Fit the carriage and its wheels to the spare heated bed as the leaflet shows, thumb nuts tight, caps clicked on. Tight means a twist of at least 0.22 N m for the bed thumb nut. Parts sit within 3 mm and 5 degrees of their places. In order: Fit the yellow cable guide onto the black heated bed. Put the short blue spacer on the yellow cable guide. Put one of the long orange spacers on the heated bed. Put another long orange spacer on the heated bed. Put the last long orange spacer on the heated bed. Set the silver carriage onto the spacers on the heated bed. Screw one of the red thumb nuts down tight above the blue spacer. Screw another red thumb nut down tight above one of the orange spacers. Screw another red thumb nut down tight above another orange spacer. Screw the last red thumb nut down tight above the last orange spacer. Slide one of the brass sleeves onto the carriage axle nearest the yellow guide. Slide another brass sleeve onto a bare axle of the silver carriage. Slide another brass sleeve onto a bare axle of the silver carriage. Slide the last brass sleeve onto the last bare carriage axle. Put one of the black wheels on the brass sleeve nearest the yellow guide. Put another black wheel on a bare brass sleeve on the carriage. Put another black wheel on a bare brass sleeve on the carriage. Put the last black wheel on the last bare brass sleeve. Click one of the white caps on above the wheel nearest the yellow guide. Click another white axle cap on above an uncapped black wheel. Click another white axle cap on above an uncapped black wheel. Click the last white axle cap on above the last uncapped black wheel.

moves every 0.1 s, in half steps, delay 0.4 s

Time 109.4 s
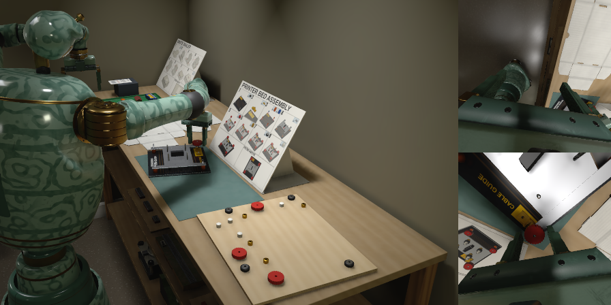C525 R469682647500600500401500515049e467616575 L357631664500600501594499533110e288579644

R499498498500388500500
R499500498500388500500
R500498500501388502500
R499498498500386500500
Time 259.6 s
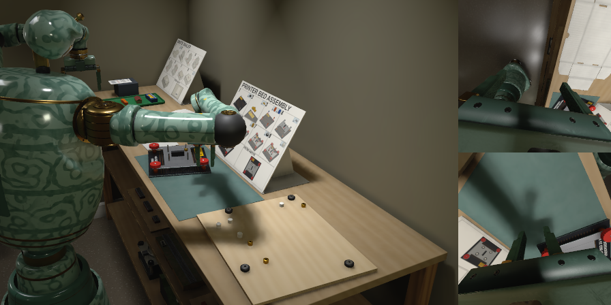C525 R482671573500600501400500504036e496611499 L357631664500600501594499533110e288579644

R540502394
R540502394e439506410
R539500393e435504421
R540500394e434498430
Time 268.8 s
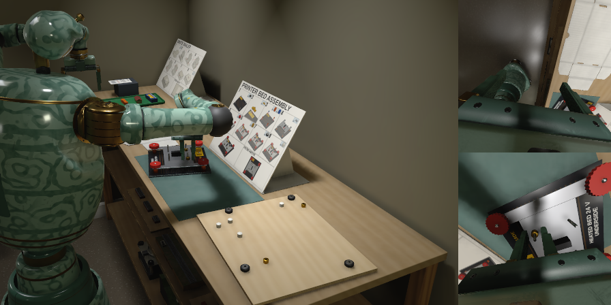C525 R462683614500600500400500500026e489619548 L357631664500600501594500534110e288579644

R502474499
R500444497500500500510
R499418498500498500500
R499402498
R499392498499496498500
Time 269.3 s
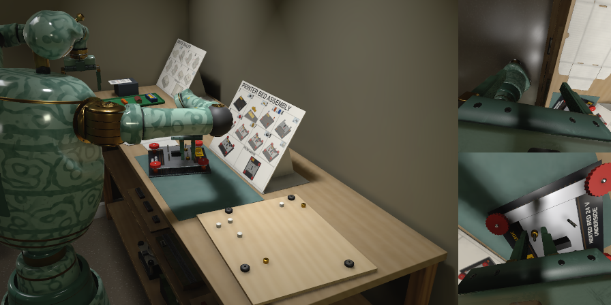C525 R462682614500600500400500500026e490618547 L357631664500600501594499533110e288579644

R500390497499494498500
R506392492500494500500
R519402482498494501500
R546434462498494501500
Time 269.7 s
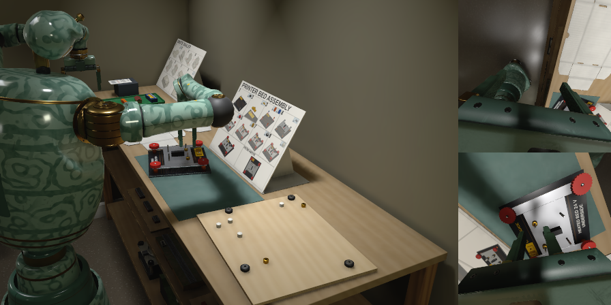C525 R462663614500600501400500499036e490607547 L357631664500600501594499534110e288579644

R569468443500496500500
R582488433500496500500
R583496431499494498500
R583500431499494498500
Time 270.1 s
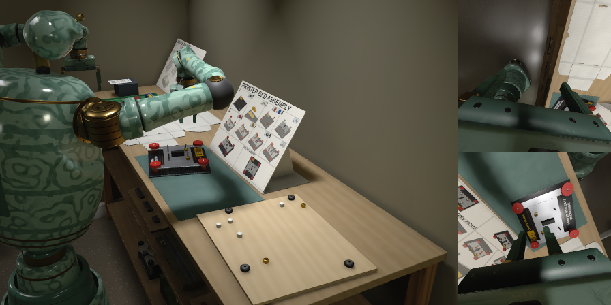C525 R465641611500600500400500494036e491595542 L357631664500600501594499533110e288579644

R583500431500494500500
R585500430500494500500
R585500430499496498500
R583500431499496498500
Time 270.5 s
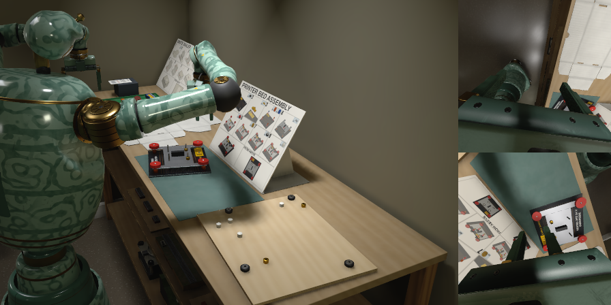C525 R482639597500600500400500490036e495595524 L357631664500600501594499533110e288579644

R583498431499494498500
R586498432499494498500
R585500433499496498500
R583500431499496498500
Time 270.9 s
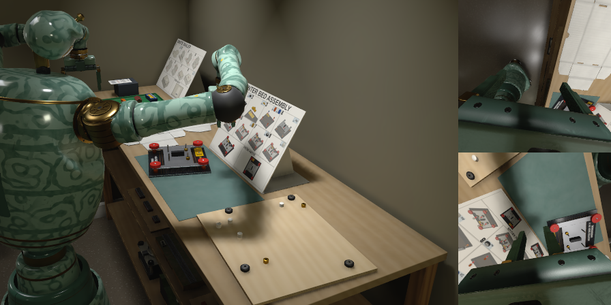C525 R501639582500600501401500486036e496597509 L357631664500600501594499533110e288579644

R586500432499494498500
R586500432499494498500
R586500432499496498500
R585498433499496498500
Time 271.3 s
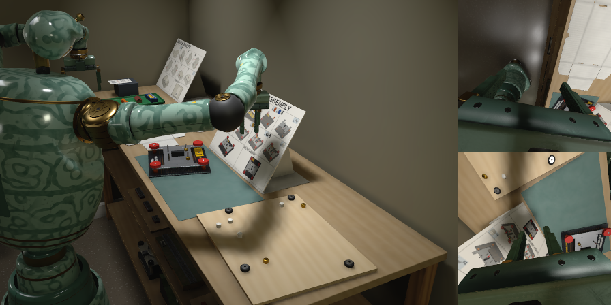C525 R519639567500600501402500482036e495599499 L357631664500600501594499533110e288579644

R585500433499494498500
R583510434499494498500
R577526439500496497500
R554560458500496497500
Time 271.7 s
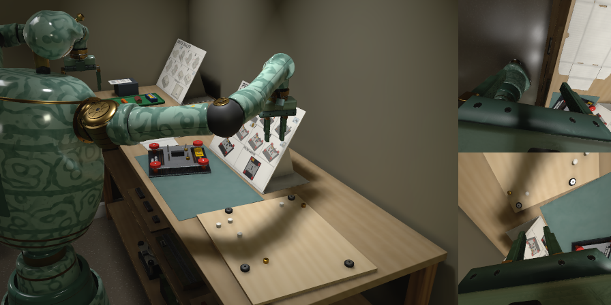C525 R538639552499600500402499478036e495599496 L357631664500600501594499533110e288579644

R528590480499494498500
R511606494499494498500
R503606500500494497500
R498604501500496497500
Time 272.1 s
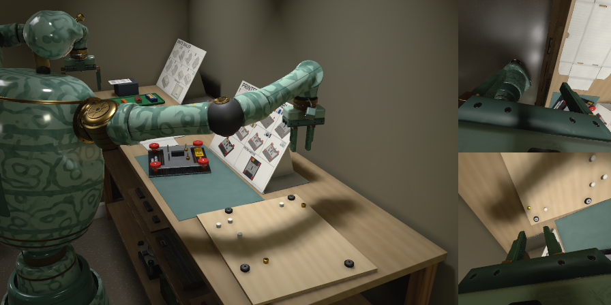C525 R554644539499600501403499475036e495601498 L357631664500600501594499533110e288579644

R498596501500496497500
R500578503
R500554503
R498528501
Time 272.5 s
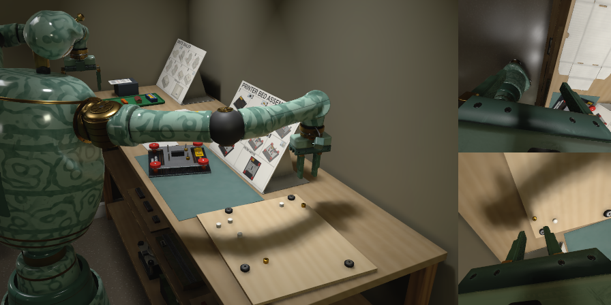C525 R556666537499600500405499470036e496608498 L357631664500600501594499533110e288579644

hold
R498500501
hold
hold
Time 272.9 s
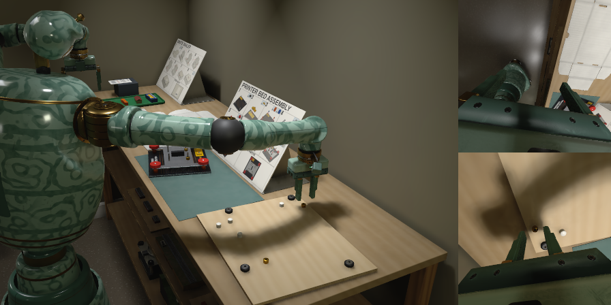C525 R556681537500600500405500469036e496612499 L357631664500600501594499533110e288579644

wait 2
R500508503501500502490
R498516507
R499518506
R498518501
